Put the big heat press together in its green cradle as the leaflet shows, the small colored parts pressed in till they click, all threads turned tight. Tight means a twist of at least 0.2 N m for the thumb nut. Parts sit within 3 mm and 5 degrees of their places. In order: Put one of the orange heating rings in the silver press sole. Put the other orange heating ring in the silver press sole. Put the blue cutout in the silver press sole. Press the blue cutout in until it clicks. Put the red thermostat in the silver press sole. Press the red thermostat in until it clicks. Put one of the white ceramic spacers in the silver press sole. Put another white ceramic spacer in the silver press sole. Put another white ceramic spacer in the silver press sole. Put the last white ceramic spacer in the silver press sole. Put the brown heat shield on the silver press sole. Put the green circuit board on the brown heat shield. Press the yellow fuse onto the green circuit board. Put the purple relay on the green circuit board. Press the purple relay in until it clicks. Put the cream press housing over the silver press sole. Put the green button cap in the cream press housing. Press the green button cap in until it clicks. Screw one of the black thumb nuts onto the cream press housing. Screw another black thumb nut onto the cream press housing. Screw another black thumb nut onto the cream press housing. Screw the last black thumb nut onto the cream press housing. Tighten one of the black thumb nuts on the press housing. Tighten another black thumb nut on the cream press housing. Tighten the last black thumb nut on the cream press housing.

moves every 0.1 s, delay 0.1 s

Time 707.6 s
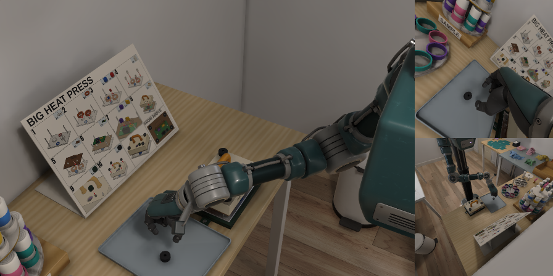C542 R472740427500600500409500542023t515520624i515573626m506543574r490540566l478539560e570693453

R499512497
R500506498
hold
hold
hold
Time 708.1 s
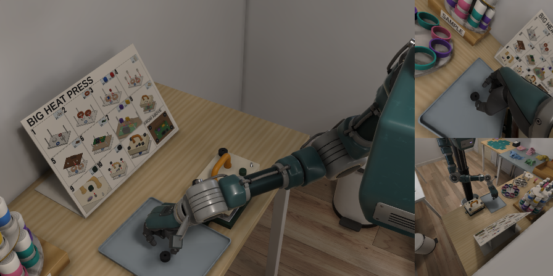C542 R472745426500600500410500543023t515520624i515573626m506543574r490540566l478539560e570693452

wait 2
R501503499
R501508499
R502515499
R502520499
R501518498
R500512498
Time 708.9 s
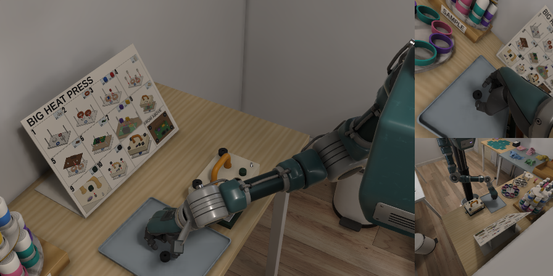C542 R473751427500600500410500543023t515520624i515573626m506543574r490540566l478539560e571694450

R500505499
hold
hold
R500500499
hold
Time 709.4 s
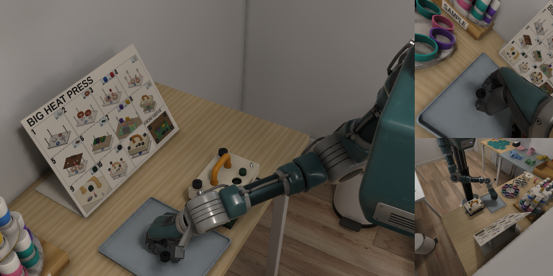C542 R473753426500600500410500543023t515520624i515573626m506543574r490540566l478539560e571694450

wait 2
Rt500502500i500496500
R500499498t500508500i500491500
Rt500511500i500488500
Rt500510500i500493499
Rt500503500i500495499
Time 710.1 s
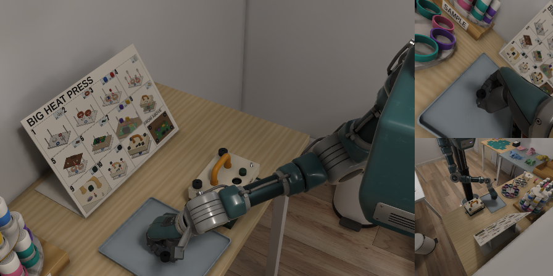C542 R472753426500600500410500543011t515528625i515565626m506543574r490540566l478539560e571694449

Rt501502499i501494498
Rt501507497i502489497m500500497r500501498l501501498
Rt501512496i502486496r500500497
Ri502488497m500500497r500500497l501501497
Rt501513497m500500497r500500497
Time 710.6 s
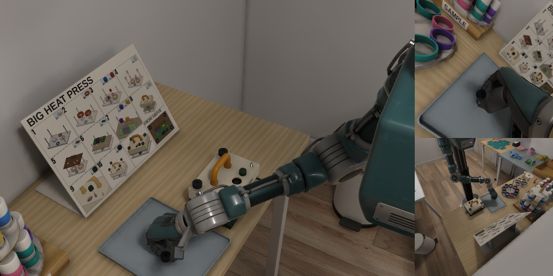C542 R472753426500600500410500543010t515528624i515562625m506544571r490540563l479540557e570694449

Rm500500497r500500497l500500498
R501499499t502512497m500500497r500500497l500500498
R501494499501501500500
R501486499501502500500m500500497r500501497l500501498
R503471499500504500500
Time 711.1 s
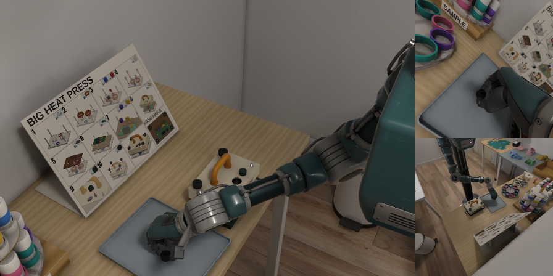C542 R473752426500600500410500544010t515528624i516562626m507544567r490540560l479540555e571694450

R507460501500506500500m500500497r500501497l500501498e501498507
R514453506500508500500
R522452511500509500500m500501498r500501498l500501498
R533459517500509500500
R541468521500509500500
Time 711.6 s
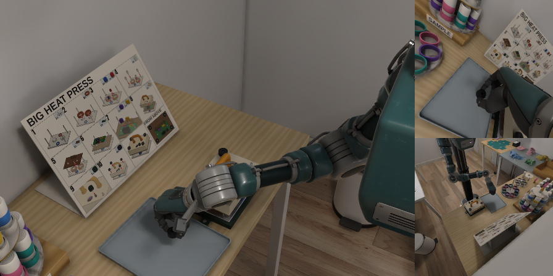C542 R481729431499600500417499556010t515528624i516562626m507545563r490542556l478542551e576694454

R547480525500509499500e536499519
R549488527500508499500e541496521
R550495529500507499500e545493522
R549497531500507499500e548490522
R546497534501507500500e548486522
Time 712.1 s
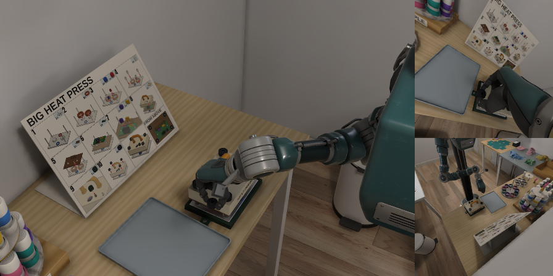C542 R505723446500600500425500567010t515528624i516562626m507545563r490542556l478542551e597692464

R543497537501508500500e546481523
R538497541500508500500
R532497545500508499500
R523497550500508499500
R516499552500508500500
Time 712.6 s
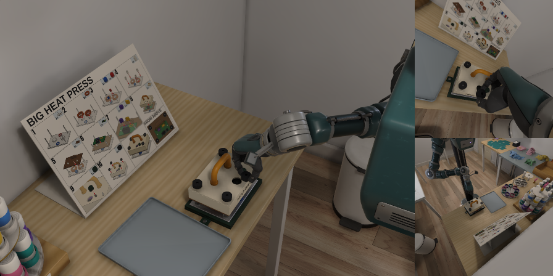C542 R523721468500600500435500576010t515528624i516562626m507545563r490542556l478542551e618681476

R511504550500508500500e518476519
R509509543501507500500
R506512528501505500500
R503512513
R501508503
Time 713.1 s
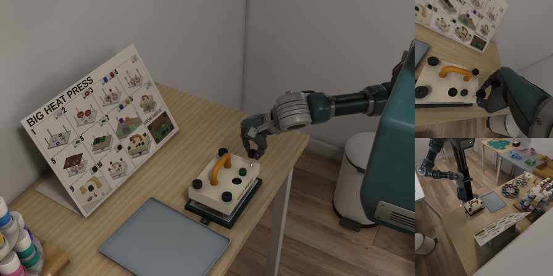C542 R527725486500600500443500582010t515528624i516562626m507545563r490542556l478542551e623674481

hold
hold
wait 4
R500504500
R500508501
R500511500
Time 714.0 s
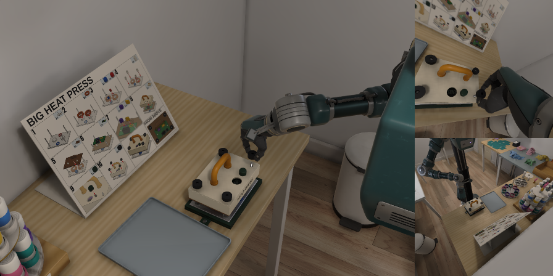C542 R527728487500600500443500582010t515528624i516562626m507545563r490542556l478542551e623674480

R500512500
R500511499
R500509499
R500507499
R500506499
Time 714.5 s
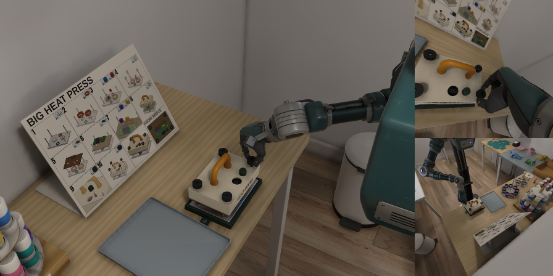C542 R527733488500600500443500582010t515528624i516562626m507545563r490542556l478542551e623676479

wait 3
Rt502509498i501491497r500501500
R500501499t500503499i500497499
R501500498t500499500i500501500r500499500
R502499499t500499500i500501500r500499500
R504499512t500498500i500502500
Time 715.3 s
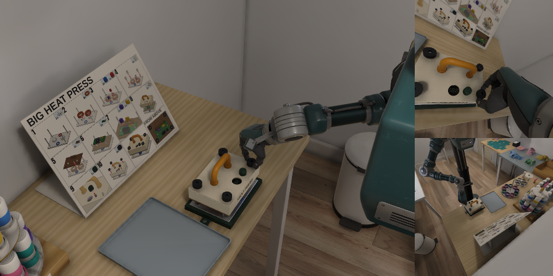C542 R527734487500600500443499582012t515527624i516564626m507545563r490542556l478542551e623676478

R504499522t500497500i500502500
R498499512t499497500i500504500
R489499493
R481499485500500500500e483512496
R478498485t504502499
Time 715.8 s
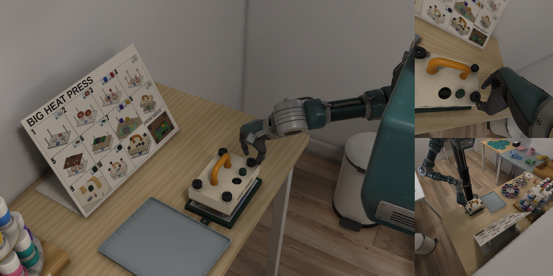C542 R526735491500600500443500582022t510520624i516568626m507545563r490542556l478542551e621677479

R492499476t508505499
R511500468t507509499
R522501481t502504500i500502500m500499503r500499502l500499501
R522499504t499502501m500499506r500499504l501498505
R521499515m500500506l500499503
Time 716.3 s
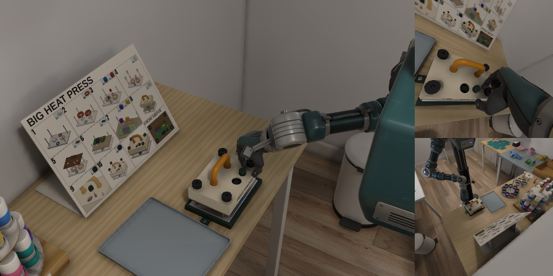C542 R527734481499600500443500582018t517524624i517569626m507544565r491541557l478541552e624677476

R524500517m500500505
R511501526i496499499r500500502l500500502
R494502535e489494512
R484502520i496496499r500500502e480505506
R481500495i498498500r500500502
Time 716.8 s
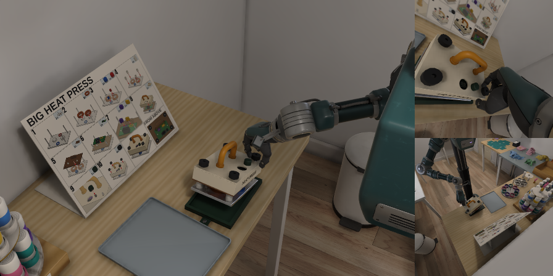C542 R529734493500600500443500582018t515524624i515570625m507544571r491541561l478540556e625673481

R478499483i500499500m500500502l500500501
R477498484t504500500i501500500r500500502
R492498476t509504500
R511500469t509509499l501499501
R522501482t503504499r500500501
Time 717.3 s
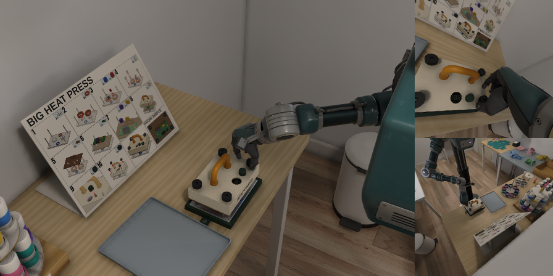C542 R522734486500600500443500582021t514521625i515570625m507544573r491540564l478540557e618679478

R521499505t499501500r500500501
R521499514m500500501r499500501l500500501
R524500516i498499500
R511501524i497492499r500500501e506484513
R489499529i498490499
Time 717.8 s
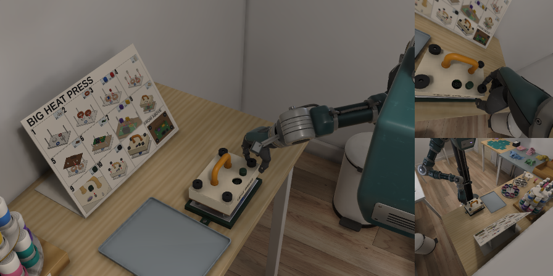C542 R531734486500600500443500582021t516524624i516578626m507544574r490540565l479539559e628673479

R476498516i499497500
R477499493
R479500484i501501500l500500501
R479499484
R493499475t511504501
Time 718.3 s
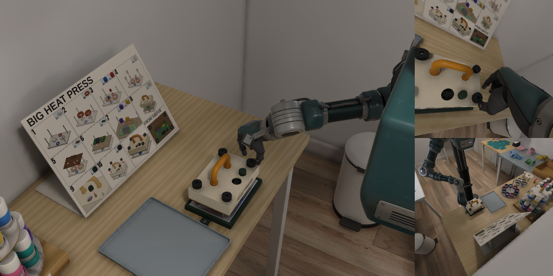C542 R524734490501600500443500582025t505517624i515569625m507544574r490540566l478539559e619678479

R511500468t512510500
R522501482t504505500
R521499505t499501500e519484509
R521499514
R524500515
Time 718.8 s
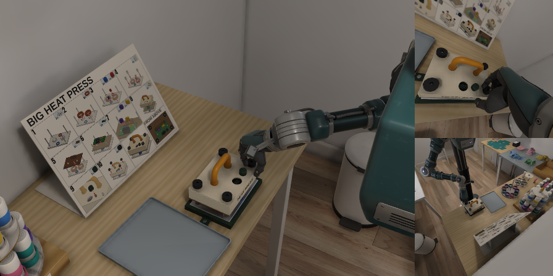C542 R527734483499600500442499582019t517525625i518573626m507544574r490540566l478539560e625675479

R511500522i498492499
R489499529i499490499
R477499516i499497500
R478499493
R479499484i500501500
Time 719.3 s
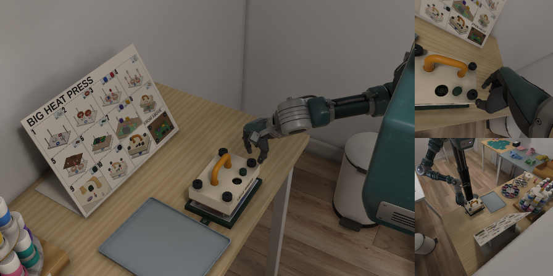C542 R528734493500600500443500582017t515524625i515569625m507544574r490540566l478539560e624673481

R479499484
R493499475t511505500
R511500468t510510499e511502492
R522501482t503505499
R521500505t499501500
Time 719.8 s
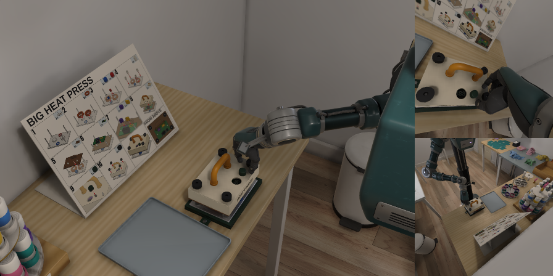C542 R524734482500600500443500582018t516524625i515569625m507544574r490540566l478539560e620679477

R522500514t498499500
R525501515
R511501522i498492499
R488499528i500491499
R476498515i500498499
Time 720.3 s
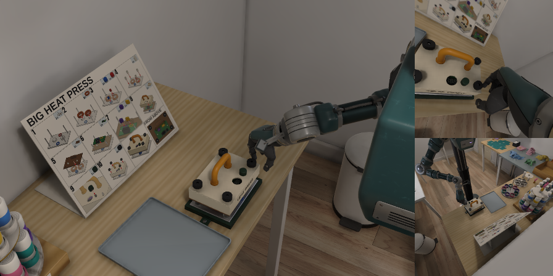C542 R533735488500600500443500582019t515524624i515571626m507544574r490540566l478539560e628671480

R478499493i501500500
R479499484i500501500
R480499487e482511496
R495499490t511505500
R514500493t510510500
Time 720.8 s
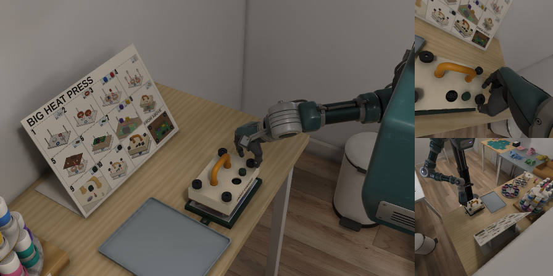C542 R523734489500600500443500582026t509515624i515570625m507544574r490540566l478539560e619677479

R519500495t506509499
Rt500503500
Rt497500500
Rt497498500
hold
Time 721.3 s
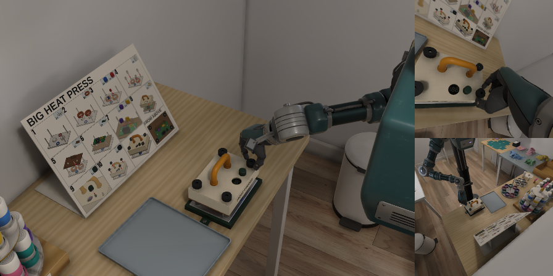C542 R527734487500600500443500582016t516525624i515570625m507544574r490540566l478539560e623675479

Rt499499500
hold
hold
R503499513
R503499523
R498499513
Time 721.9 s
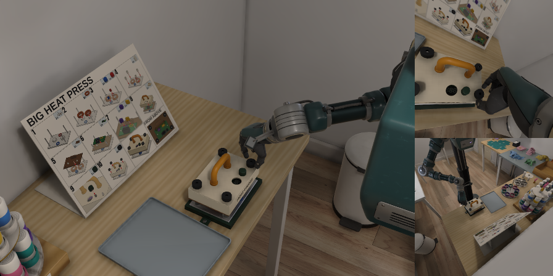C542 R528734492500600500443500582020t515522624i515570625m507544574r490540566l478539560e624673481

R490499493
R482500483t501502500
R480499483t505502500
R492499475t510506500
R510500468t509510500e509503493
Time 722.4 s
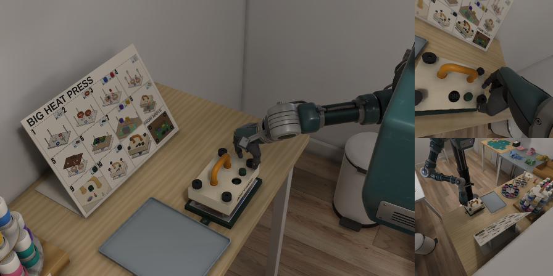C542 R522734486500600500443500582020t514522624i515570625m507544574r490540566l478539560e618679478

R520501482t503504500
R521500504t499500500
R521499514t498498500
R524500515
R511501523
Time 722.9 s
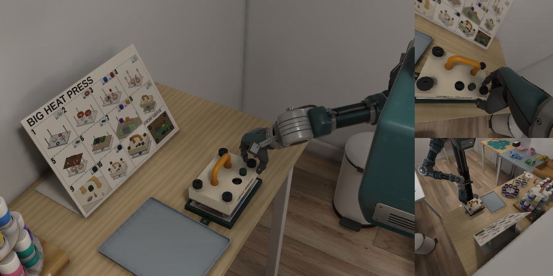C542 R531734485500600500442500582022t516524624i515577626m507544574r490540566l478539560e627672480

R489500529i499490499
R477498516i500497500
R479499493
R481500483i500501500
R480499484
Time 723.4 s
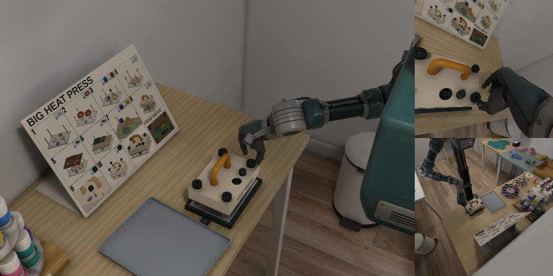C542 R525734490501600500443500582022t507519624i515569625m507544574r490540566l478539560e621676480

R493499475t510505500e494508493
R510500468t509509499
R521501482t502504500
R521499505t499501500
R521499514t498499500
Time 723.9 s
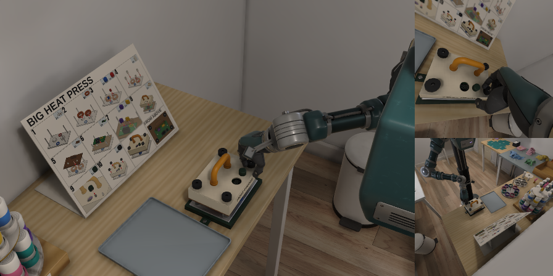C542 R527734482499600500442500582018t516525624i516571626m507544574r490540566l478539560e623676478

R524500515
R511501523i498492499
R489499529i500490499
R477498516i500497500
R480499492
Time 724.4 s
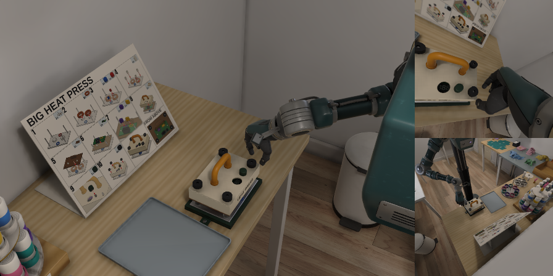C542 R529734493500600500443500582018t515524624i515569625m507544574r490540566l478539560e626672482

R493500480i500501500
R501499481e501503497
R503500486t509501501e503499500
hold
R501500499t501500500
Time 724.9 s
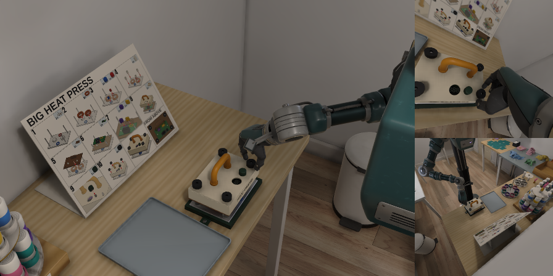C542 R527734487500600500443500582018t516524624i515570625m507544574r490540566l478539560e622675480

Rt499500500
R501499499
hold
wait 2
R500495499
R501490499
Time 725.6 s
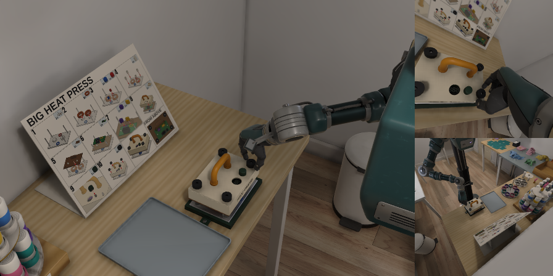C542 R527734487500600500443500582018t515524624i515570625m507544574r490540566l478539560e622675480

R501487499
R501488498
R500492498
hold
hold
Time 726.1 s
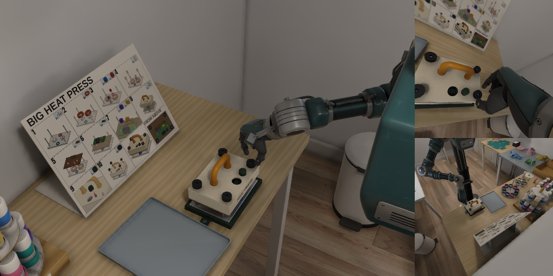C542 R527729487500600500443500582018t515524624i515570625m507544574r490540566l478539560e623673481

hold
Rt500499500i500502500m499500501
Rt500491502i501511502m499501512
Rt500479502i503522502m498511533
Rt500470499i506529499m498539546
Rt500473497i505523497m500559537
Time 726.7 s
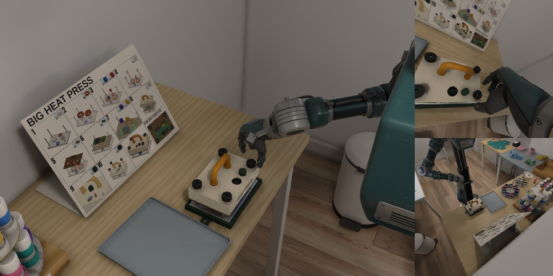C542 R527729487500600500443500582043t515510626i517587628m505548598r490540566l478539560e623673481

Ri506514497m502546516
Rm502527502
Rm501510499
hold
hold
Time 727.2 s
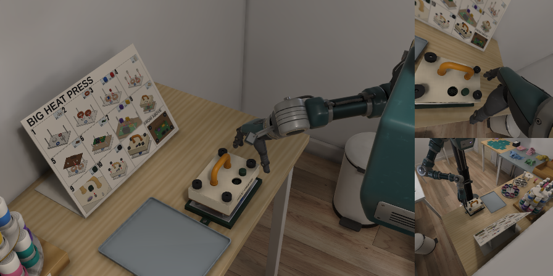C542 R527729487500600500443500582096t515488623i524606624m506606625r490540566l478539560e623673481

R500495499500498500500t500508501i500493501m500495500
R501490499500495500500t500514501i500487501m500489500
R501483499500490500500t500515501i500486501m500487500
R501479498500486500500t500513500i500488500m500487500
R500479499500483500500t500513500i500488500m500488500
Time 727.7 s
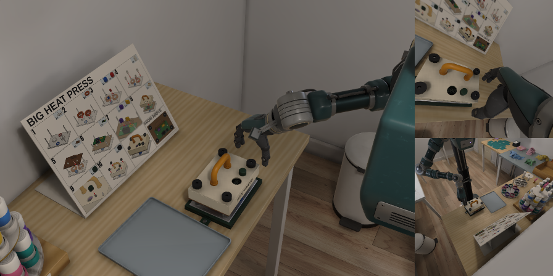C542 R527725487500600500435500576076t515502624i524592626m506594625r490540566l478539560e624670484

R500483498500481500500t500514500i500489500m500488500
R501489499500480500500t500513500i500489500m500488500
R501496499500480500500t500510500i500489500m500488500
R501504499500480500500t500502500i500495500m500490500
R501511499500481500500t500502500i500495500m500495500
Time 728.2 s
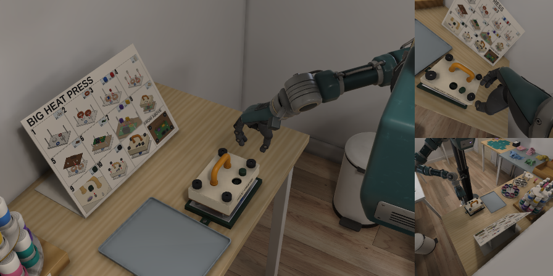C542 R527720487500600500412500547038t515521624i524573626m506573625r490540566l478539560e628654493

R501517499500482500500t500499500i500498500m501500500
R500520499500484501500t500505499i500496499m500499499r500500499l501500499
R500517499500488501500t500499500i500499500m500500501r499500500l501500500
R501512499500492500500t500504500i500498500m500497500l500500499
R501506499t500500501i500501500m500499500r500500501l500499500
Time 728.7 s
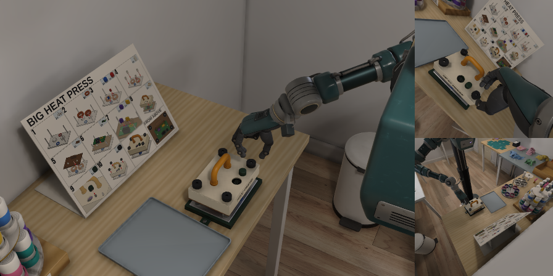C542 R527728487500600500403500524034t515522624i524570625m506571625r490540566l479539559e628652495

Rt500501500i500501500
hold
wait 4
R499505498
R499511498
R499515498
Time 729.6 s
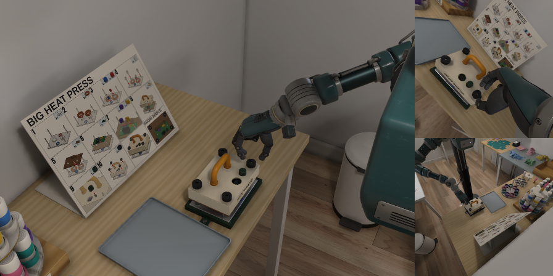C542 R527730487500600500403500523033t515523624i524571625m506571625r490540566l479539559e627654494

R500514498
R500509498501499500500
hold
hold
hold
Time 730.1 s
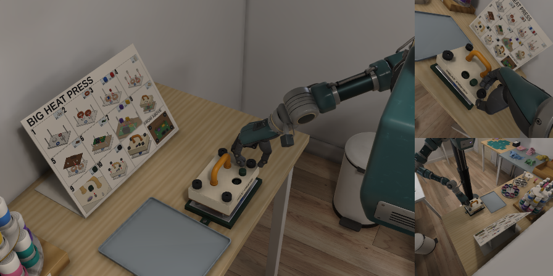C542 R527735487500600500403500523033t515523624i524571625m506571625r490540566l479539559e627657493

R501499499
Rt500502500i500497500m500498500
Rt500508500i500492500m500492500
Rt500511500i500488500m500489500
Rt500503500i500498500m500499500
Rt501513496i499494498m500495498r500500498l500501499
Rt503527489i498488495m499489494r500500497l501500497
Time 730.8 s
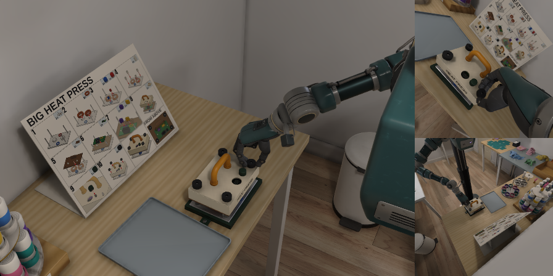C542 R527735487500600500403500523021t515528625i524564626m506565625r490540566l479539559e627656493

R500499499500502500500t504534485i497483494m499484493l501500497
R499499499500508500500t504532486i497484494m499485493r500500497l501501497
R499499499500515500500t503533485i497482493m499484493r500500497l501500497
R499499499500519500500r500500497l500500498
R500499499500520500500m500484493r500500497l500500498
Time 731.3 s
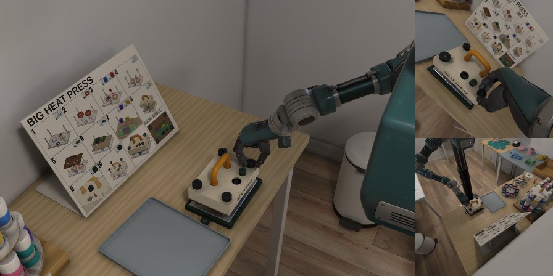C542 R527735487500600500405500533016t515532624i523562625m505563624r490540562l479540555e627660490

R500499500500520501500e500518487
R500499500501519500500t507533485i498485494m500483492r500501497l500501498
R500498500501519500500
R500499500500520500500
R500499499500520500500r499501499l500501499
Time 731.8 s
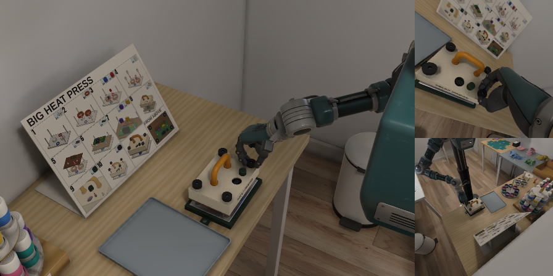C542 R527735487500600500424500565016t512532624i523561625m505564625r490541558l479540552e626672481

R500499499500520500500
R500499499500520500500
R500498499500520500500t509533485r500501499l500501499
R500499499500519500500
R501499499500519500500
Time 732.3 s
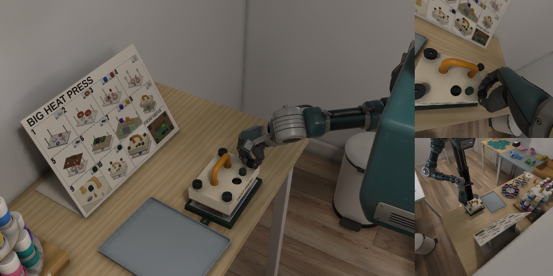C542 R526735487500600500451500587015t512532623i523560624m505564625r490542556l478542551e621683472

R501498499501515500500
R501498499501510500500
R501499499500507500500
R501499499500507500500
R501498499500507500500t511533485i498487495m500481492r500501499
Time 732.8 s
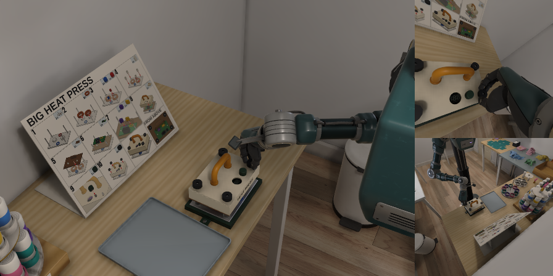C542 R526735487500600500470500595015t512532623i523560624m505564625r490542556l478542551e617687467

R501498499500507500500e495502499
R501499499500506500500
R501499499500506500500
R501499499500507500500
R501499499500507500500t512533485m498480491
